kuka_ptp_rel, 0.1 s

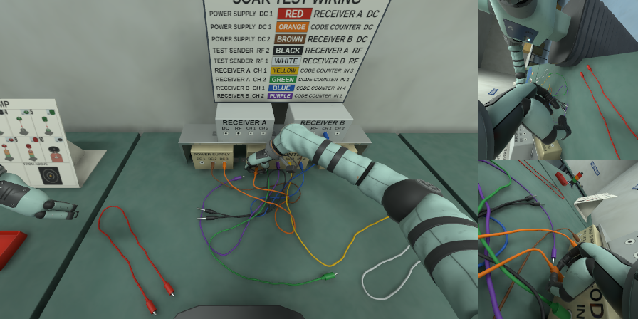R joints 65 36 -55 73 107 -68 -30, 568 -57 36, 10 -1 -100, 9 100 0, 2, tips 17 28 91, 15 47 92, 5 38 53. L joints 49 122 -58 122 -43 68 38, 334 354 200, 32 -12 -94, 34 94 -1, 8, tips 15 -25 90, 14 -55 92, 5 -36 62. Torso joints 229. Base. Head 0 39. Camera 152 2 553, 68 0 -73, 0 -100 0

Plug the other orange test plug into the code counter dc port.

R: PTP_REL {A1 0.25, A2 -0.70, A3 0.38, A4 -1.50, A5 1.47, A6 -1.29, A7 -2.68}
R: GRIP(0.0)
L: GRIP(8.7)
